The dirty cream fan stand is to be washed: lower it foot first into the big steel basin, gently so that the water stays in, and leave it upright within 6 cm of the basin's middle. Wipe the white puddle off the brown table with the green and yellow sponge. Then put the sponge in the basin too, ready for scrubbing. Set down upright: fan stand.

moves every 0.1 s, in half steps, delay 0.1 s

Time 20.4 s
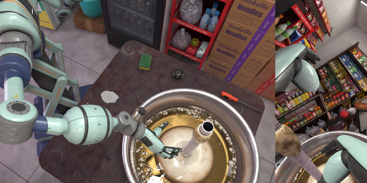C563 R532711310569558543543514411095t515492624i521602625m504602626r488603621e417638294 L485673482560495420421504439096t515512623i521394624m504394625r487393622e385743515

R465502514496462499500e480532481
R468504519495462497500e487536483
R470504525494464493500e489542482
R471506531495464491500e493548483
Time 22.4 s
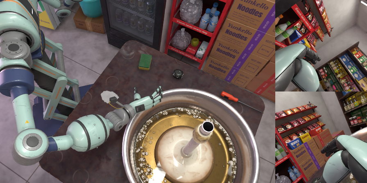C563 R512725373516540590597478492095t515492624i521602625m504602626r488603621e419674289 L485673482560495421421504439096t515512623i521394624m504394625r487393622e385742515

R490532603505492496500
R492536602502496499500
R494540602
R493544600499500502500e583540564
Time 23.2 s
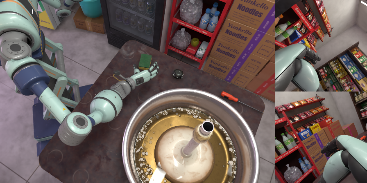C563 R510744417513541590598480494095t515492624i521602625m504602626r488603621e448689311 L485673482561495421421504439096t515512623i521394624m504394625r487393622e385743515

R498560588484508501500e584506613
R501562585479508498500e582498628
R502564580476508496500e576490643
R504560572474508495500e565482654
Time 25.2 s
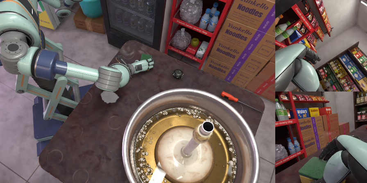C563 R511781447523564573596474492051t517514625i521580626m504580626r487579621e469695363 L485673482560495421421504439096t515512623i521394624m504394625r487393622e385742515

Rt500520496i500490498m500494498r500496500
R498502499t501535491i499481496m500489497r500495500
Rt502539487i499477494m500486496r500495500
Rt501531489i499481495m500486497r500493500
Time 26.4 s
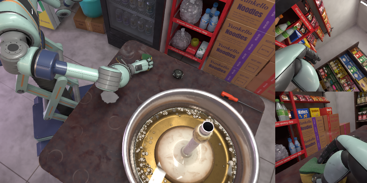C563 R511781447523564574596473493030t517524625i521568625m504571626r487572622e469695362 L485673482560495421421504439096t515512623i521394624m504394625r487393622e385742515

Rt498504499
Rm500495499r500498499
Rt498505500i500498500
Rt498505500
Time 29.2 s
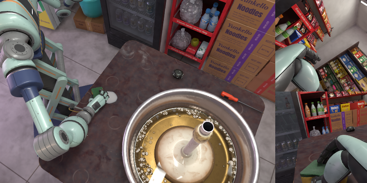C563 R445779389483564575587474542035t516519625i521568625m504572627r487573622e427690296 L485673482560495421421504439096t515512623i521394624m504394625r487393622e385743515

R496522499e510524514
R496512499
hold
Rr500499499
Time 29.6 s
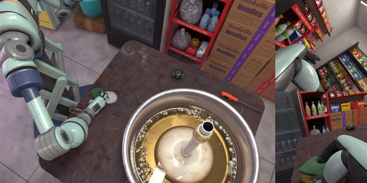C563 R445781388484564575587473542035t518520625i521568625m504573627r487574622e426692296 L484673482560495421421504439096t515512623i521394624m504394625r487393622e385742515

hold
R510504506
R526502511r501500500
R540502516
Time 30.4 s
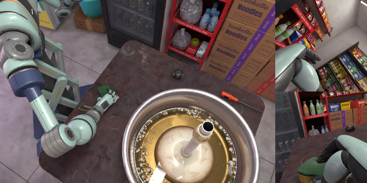C563 R458781393483564575587474542035t518519625i521568625m504572627r488575621e431693300 L485673482560495421421504439096t515512623i521394624m504394625r487393622e385743515

R553502518
R553500518
R554502514
R547502497
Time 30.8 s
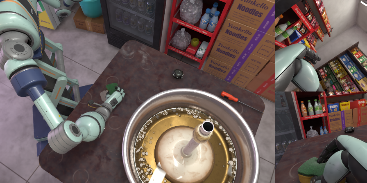C563 R470781397483564575587474542035t518519625i521568625m504572627r488575621e436695303 L485673482560495421421504439096t515512623i521394624m504394625r487393622e385743515

R537500475
R518502462
R497502453e509490504
R474502460e499492496
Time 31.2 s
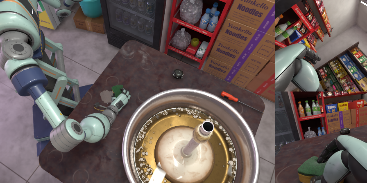C563 R474781390483564575587473542036t518520625i521569625m504573627r488576621e437692303 L485673482560495421421504439096t515512623i521394624m504394625r487393622e385742515

R456504469m500494498r500500501e492500494
R443504477
R442504479r500499500
R443504481
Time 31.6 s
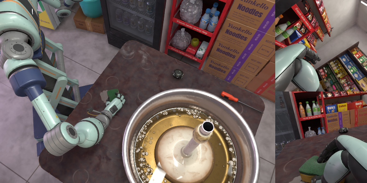C563 R465781385484564575587473542035t517521625i521569625m504574627r487578622e431690299 L485673482560495421421504439096t515512623i521394624m504394625r487393622e385742515

R443504481
R441504482r500499499e483502490
R441504482e481504491
R440504480
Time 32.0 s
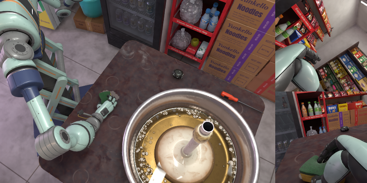C563 R454781381484564575587473542035t517521625i521569625m504574627r487578621e425689295 L485673482560495421421504439096t515512623i521394624m504394625r487393622e385742515

R443504481r501500500
R448504484
R454504486
R470504490r499500500
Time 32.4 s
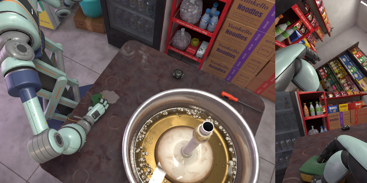C563 R444781378484564575587473541035t517521625i521569625m504574627r488579621e421688293 L485673482560495421421504439096t515512623i521394624m504394625r487393622e385742515

hold
hold
Rr501500500
R494502500
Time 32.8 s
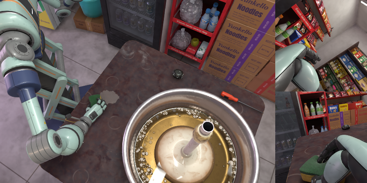C563 R443781377484564575587473542035t517521625i521569625m504574627r487580621e421688292 L485673482560495421421504439096t515512623i521394624m504394625r487393622e385742515

R495486497497502503500
R498462494495504504500
R509436489493506506500i500499500
R519416480491510507500
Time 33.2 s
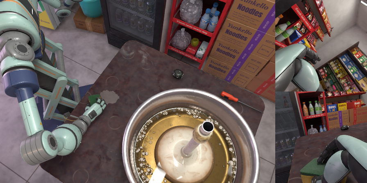C563 R443773376484566573589477540035t516521625i521568625m504574627r488580621e416680289 L485673482560495421421504439096t515512623i521394624m504394625r487393622e385742515

R531408470491510507500
R540410464491510507500
R546416458491510507500
R551420454491508507500
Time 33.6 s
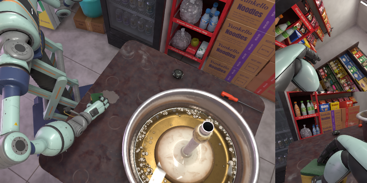C563 R452754368486571569592485535035t516520625i521568625m504574627r488580621e400664284 L485673482560495421421504439096t515512623i521394624m504394625r487393622e385742515

R555426453491508507500
R557430451491510507500
R560434448491510507500
R562436447493508506500
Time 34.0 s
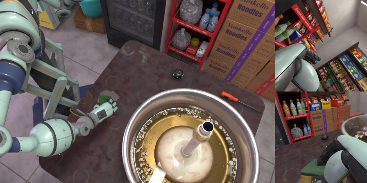C563 R466738357487575565595491529035t516520625i521568625m504574627r488580621e397649286 L485673482561495421421504439096t515512623i521394624m504394625r487393622e385742515

R564442446491508507500
R565444444489510505500e554438530
R568450441489510505500e570438540
R570458440490510507500e582442547
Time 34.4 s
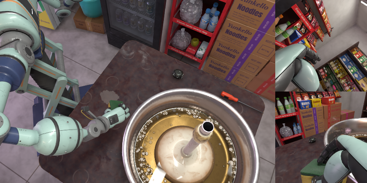C563 R481727344488579560597498523035t516520625i521568625m504574627r488580621e404634292 L485673482561495421421504439096t515512623i521394624m504394625r487393622e385743515

R572468438488510508500e595450556
R573478436486512508500e603460562
R572498432484512509500e611478568
R568516431482512509500e616498571
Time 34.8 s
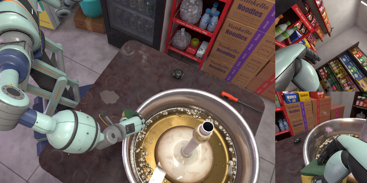C563 R498723329486584553599507514035t516521625i521568625m504574627r488580621e422624304 L485673482561495421421504439096t515512623i521394624m504394625r487393622e385742515

R559540435480512510500e608524559
R548558441478512510500
R533576447477510508500
R520586455477510508500
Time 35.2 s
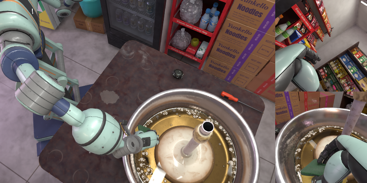C563 R510736316483590541598517505035t516521625i521568625m504574627r488580621e439630312 L485673482561495421421504439096t515512623i521394624m504394625r487393622e385742515

R512592463480510510500
R507594475480508510500
R500584485483506507500
R498566492487506504500
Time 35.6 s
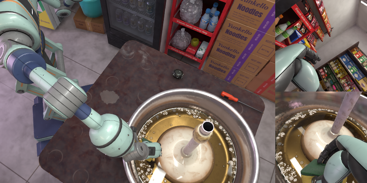C563 R513757310477593529597525497035t516521625i521568625m504574627r488580621e450643316 L485673482561495421421504439096t515512623i521394624m504394625r487393622e385742515

R495548495
R493534498
R495528497
R496526499e514540506
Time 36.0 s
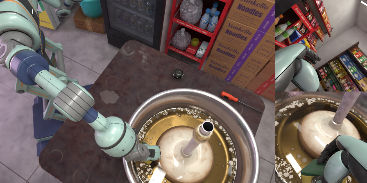C563 R512766309477594527597525494035t516521625i521568625m504574627r488580621e452651315 L485673482560495421421504439096t515512623i521394624m504394625r487393622e385742515

R496516499e510530506
Re512518511
hold
R495496497
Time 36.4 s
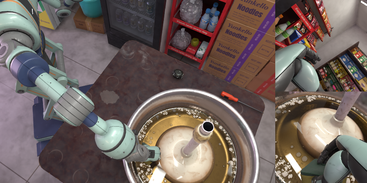C563 R513769310477594527597525494035t516521625i521568625m504574627r488580621e451653313 L485673482560495421421504439096t515512623i521394624m504394625r487393622e385742515

R495496497498500501500
hold
hold
Rt499501500i500504501m500498499r500502500
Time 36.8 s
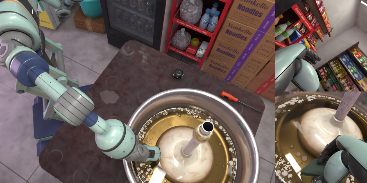C563 R512769309477594526596526494035t516521625i521568625m504574627r488580621e451653314 L485673482560495421421504439096t515512623i521394624m504394625r487393622e385742515

Rt499491500i500514501m500508499r500507500
Rt499483499i500522500m500517498r500511500
Rt500484499i500519499m500516498r500510500
Rt500488499m500512499
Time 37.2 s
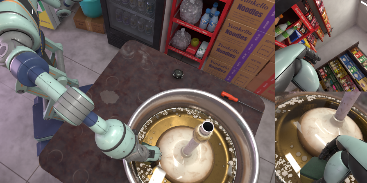C563 R512769309477594526597525494069t515505625i521589626m504589625r488591622e451653314 L485673482560495421421504439096t515512623i521394624m504394625r487393622e385742515

Rt500496500m500504500
hold
Rt500501500m500498500
hold
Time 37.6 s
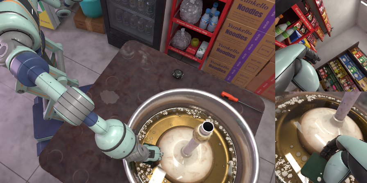C563 R512769309477594526597525494076t515501625i521592625m504593625r488593622e451653314 L485673482560495421421504439096t515512623i521394624m504394625r487393622e385742515

hold
hold
hold
hold
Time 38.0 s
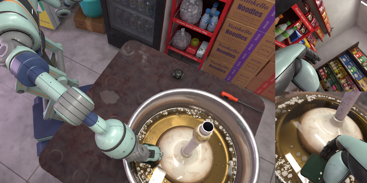C563 R512769309477594526597525494076t515501624i521592625m504592625r488593622e451653314 L485673482560495421421504439096t515512623i521394624m504394625r487393622e385742515

hold
hold
hold
R496486499
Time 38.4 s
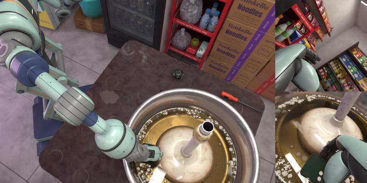C563 R512769309477594526597525494076t515501624i521592625m504592625r488593622e451653314 L485673482560495421421504439096t515512623i521394624m504394625r487393622e385742515

R496474499
R496458499
R496446499
R498428499
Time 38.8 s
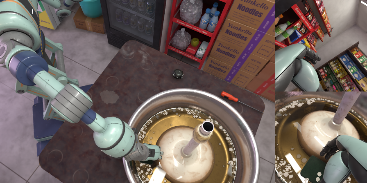C563 R512761310477594526597525494076t515501624i521592625m504592625r488593622e450646315 L485673482560495421421504439096t515512623i521394624m504394625r487393622e385742515

R495410497
R496400499
R496398499
R492398500
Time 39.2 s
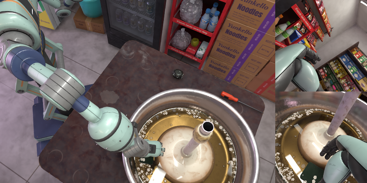C563 R512741309477594526597525494076t515501624i521592625m504592625r488593622e446630320 L485673482560495421421504439096t515512623i521394624m504394625r487393622e385742515

R483400505
R465412514
R446430524
R432452530
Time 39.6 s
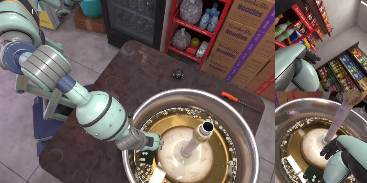C563 R506722313477594526597525494076t515501624i521592625m504592625r488593622e438614325 L485673482560495421421504439096t515512623i521394624m504394625r487393622e385742515

R426470532
R439482526
R457490518
R476496509
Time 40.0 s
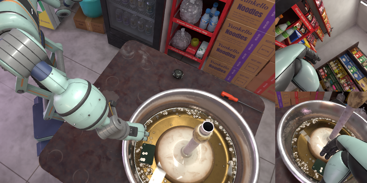C563 R493718319477594526597525494076t515501624i521592625m504592625r488593622e428606327 L485673482560495421421504439096t515512623i521394624m504394625r487393622e385742515

Re519508507
hold
hold
hold
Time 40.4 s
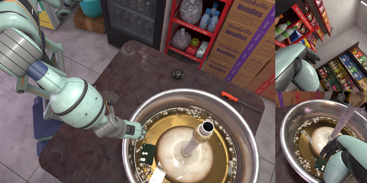C563 R492718319477594526597526494076t515501624i521592625m504592625r488593622e427605326 L485673482560495421421504439096t515512623i521394624m504394625r487393622e385742515

hold
hold
hold
hold
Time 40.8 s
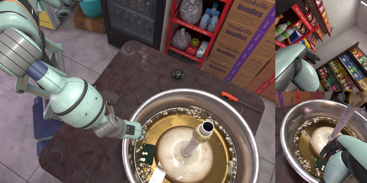C563 R492718319477594526597526494076t515501624i521592625m504592625r488593622e427605326 L485673482560495421421504439096t515512623i521394624m504394625r487393622e385742515

hold
hold
hold
hold
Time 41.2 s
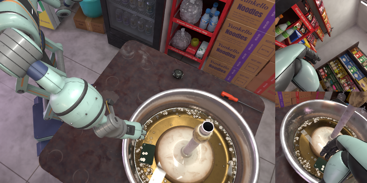C563 R492718319477594526597526494076t515501624i521592625m504592625r488593622e427605326 L485673482560495421421504439096t515512623i521394624m504394625r487393622e385742515

hold
hold
hold
hold
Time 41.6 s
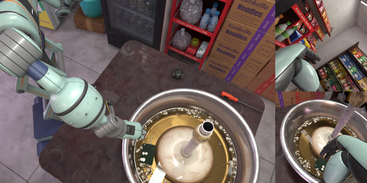C563 R492718319477594526597526494076t515501624i521592625m504592625r488593622e427605326 L485673482560495421421504439096t515512623i521394624m504394625r487393622e385742515

done
